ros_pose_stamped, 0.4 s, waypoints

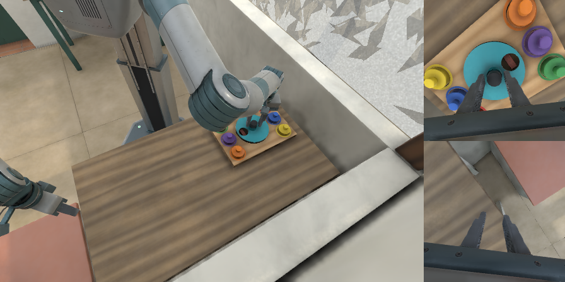R 656 74 99, 0 0 -100, -5 -100 0, 38. L 133 630 71, 0 0 -100, 23 -97 0, 43. Base. Camera 681 547 804, -49 -9 -87, -23 97 3
right_pose: {position: {x: 0.6565, y: 0.0736, z: 0.0992}, orientation: {x: 1.000, y: -0.025, z: 0.000, w: 0.000}}
right_gripper: {position: 0.0382}
left_pose: {position: {x: 0.1327, y: 0.6301, z: 0.0714}, orientation: {x: 0.993, y: 0.118, z: 0.000, w: 0.000}}
left_gripper: {position: 0.0433}
base: {forward: 0.0000, left: 0.0000, turn_left: 0.000}

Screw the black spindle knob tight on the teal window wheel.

left_pose: {position: {x: 0.1322, y: 0.6306, z: 0.0717}, orientation: {x: 0.785, y: 0.620, z: 0.000, w: -0.001}}
left_gripper: {position: 0.0362}
